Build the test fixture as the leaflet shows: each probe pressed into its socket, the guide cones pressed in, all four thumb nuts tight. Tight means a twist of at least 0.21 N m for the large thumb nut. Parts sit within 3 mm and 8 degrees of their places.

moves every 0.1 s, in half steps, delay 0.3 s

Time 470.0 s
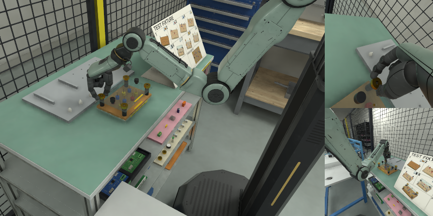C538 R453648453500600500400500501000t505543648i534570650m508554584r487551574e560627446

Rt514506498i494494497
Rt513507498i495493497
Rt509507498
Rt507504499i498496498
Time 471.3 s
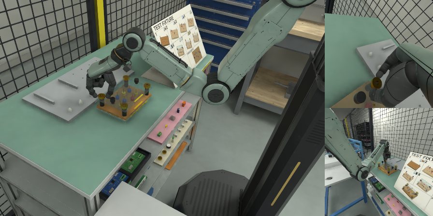C538 R453648453500600500400500501017t519531648i521580650m508554584r487551574e560627446

hold
Rt500498501i499502501m500500502r500499503
R500490500m500500502
R500472500i499501500
R500464500m500499502
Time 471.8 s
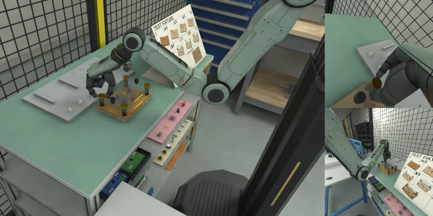C538 R453648453500600500400500501017t519531649i521581650m508553587r487549579e560627446

R500470500
R500482500
R500492500
hold
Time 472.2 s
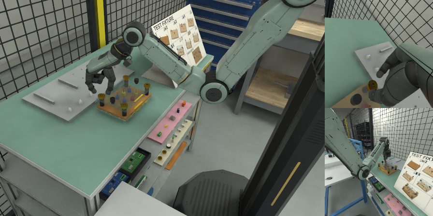C538 R453642453500600500400500501019t519530649i520582650m508553589r487549580e558626446

hold
Ri500501500
Rt500494501i500509502m499501505
Rt500481502i503522503m498509531
Rt500467500i508530501m498539553
Rt501466498i508526499m498563550
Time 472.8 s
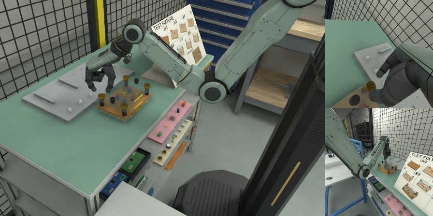C538 R453641453500600500400500501020t519529649i520583650m508552590r487548580e557626446

Rt501477497i507517498m501555526
Rt500489497i504511497m503530505
Rt500496499i502506498m503516500
hold
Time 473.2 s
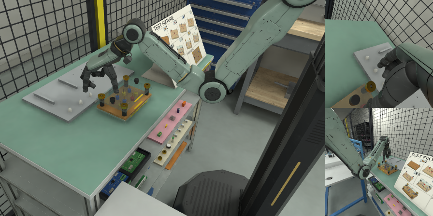C538 R453641453500600500400500501096t519494649i528617652m505601649r487548580e557626446

hold
R500486500500496500500t500504501i500500499m500496499
R500474500500490500500t500507501i500496499m500491499
R500474500500482500500t500510501i501494499m500489500
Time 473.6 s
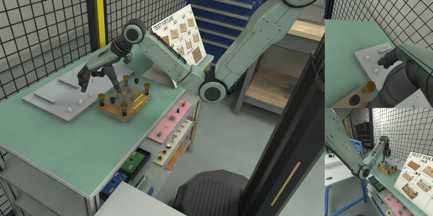C538 R453641453500600500400500501116t520487648i530621650m508625650r487549580e557626446

R502482502500474500500t500510500i501493498m500489500
R500486502500470500500t500510500i500492500m500489501
R500492500500470500500t500510500i500491500m500489500
R500498500500472500500t500511500i500490500m500490500
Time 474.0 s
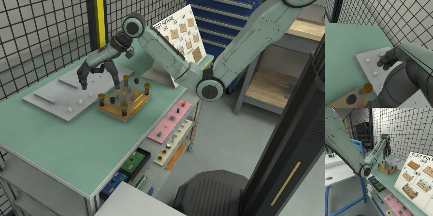C538 R453636453500600500400500490100t520496649i531614650m508615650r487548580e555625448

R500502500500478500500t500511500i500490500m500490500
R502508500500486500500t500510500i500490500m500489500
R502516500498492498500t500510500i500489500m500489500
R500512500498496498500t500510500i500489500m500489500
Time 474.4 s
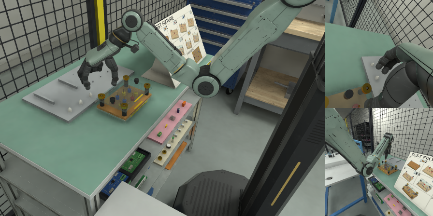C538 R453635453499600501405500469074t520509649i531603650m508601650r487548580e552623450

Rt500509500i500490500m500495500
Rt500508500i500495500m500496500
Rt500503500i500497500
Rt500499500m500499500
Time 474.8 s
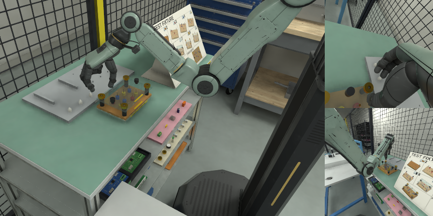C538 R453637453500600500407500463047t520522649i531589650m508587650r487548580e551623451

Rt500503499i500496499m500497499r500500498
R500502500t500502500i500499500m500499500r500500499
R502516500502500500500t500503500i500499500m500499500
R502530502t499500500i500502500m500501500r500500501
R500536500t500499500i500501500
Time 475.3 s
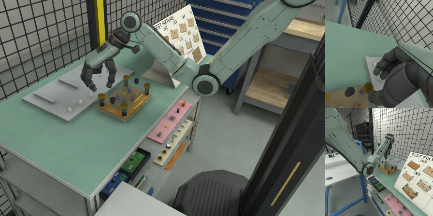C538 R453637453500600500407500463039t520526649i531584650m508585650r487549580e551623451

R500536500500500502500t500499500
R500532500
R500524500
R500510500
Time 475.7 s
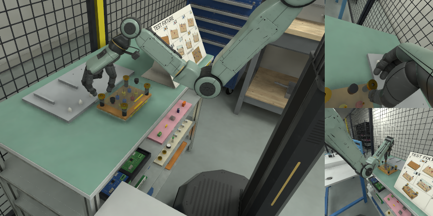C538 R453643453500600500407500463037t519528649i531584650m508584649r487549580e554624451

hold
R500500500
Rt500503500i500497500m500497500
Rt500505500i500495500m500496500
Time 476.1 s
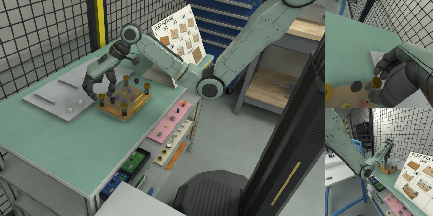C538 R453648453500600500407500463038t520528649i531584650m508584649r487549580e556625450

Rm500496500
Rt500504500i500495500m500496500
Rt500504500i500495500m500496500
Rt500504500i500495500m500496500
Rt500504500i500499500m500496500
Rt500504500i500501500m500501500
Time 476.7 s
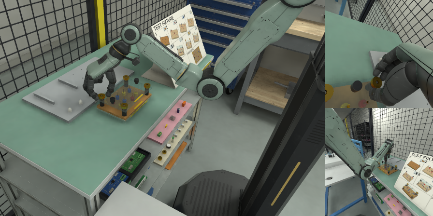C538 R453648453500600501407500463028t520533649i531579650m508580649r487549580e556625450

Rt500504499i499496499m500498499
Rt501514495i499490497m499493497r500500497
Rt502520493i498487496m499489496r500500496
hold
Rt502520494r500500497
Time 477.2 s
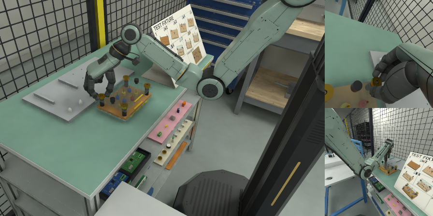C538 R453648453500600501407500463020t520538649i531576650m508577649r487549580e556625450

Ri498488497r500500497
Rt502521493r500500497
Ri498488496m500491497r500501497
Rt502522493i498487496r500501497
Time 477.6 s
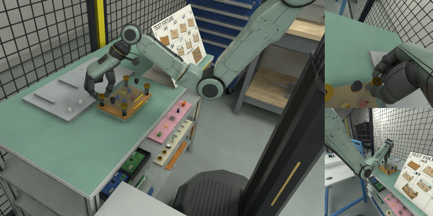C538 R453648453500600500407500463017t520539648i531575650m508575649r487549575e556625450

R500500500500506500500t502523492m500490496r500501497
R500500500500514500500r500501497
R500498500500520500500t502524491i498487495
R500498500500522500500r500501498
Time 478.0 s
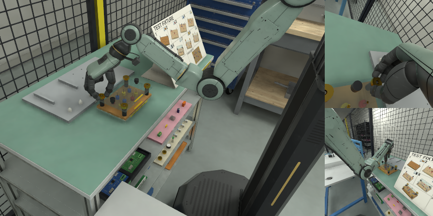C538 R453648453500600500407500464017t520539648i531574650m508574649r487550571e556625450

R500500500500522500500t504525491i497487495m500489495r500501499
R500498502500522500500
R500498502502522500500t506527490i497487496m499488495
R500500502502522500500t507527490
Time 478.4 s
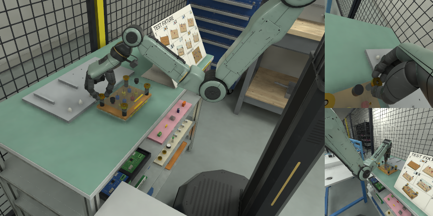C538 R453648453500600500402500478016t517539648i532573649m508575649r487551568e558626449

R500498502500522500500
R500498502500522500500
R498500502500522500500t508527490i497486495
R498498502500522500500
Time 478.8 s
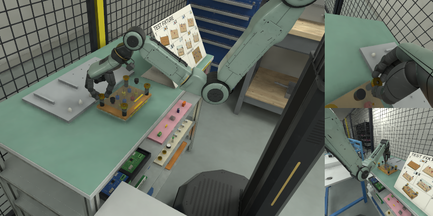C538 R453648453500600500400500495016t517539648i531574650m508575649r487551568e560627447

R500498502502522500500
R500500502502522500500
R500498502500522500500
R500498502500524500500t510527490i497486495
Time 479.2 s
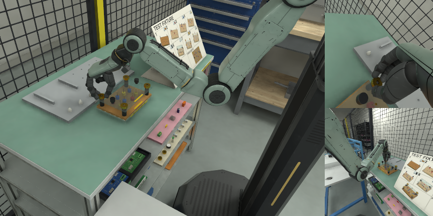C538 R453648453500600500401500511016t516539648i532573650m508575649r487551568e561627445

R500500502500524500500
R500498502500522500500
R500498502500522498500
R500500502500524498500t512527490i496486495m500487494
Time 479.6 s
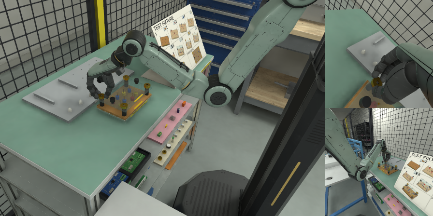C538 R453648453500600500404500528016t516539648i532573650m508575649r487551568e561627443

R500498502502524500500
R502498502502522500500
R502498502500522500500
R502498502500524500500t513528489
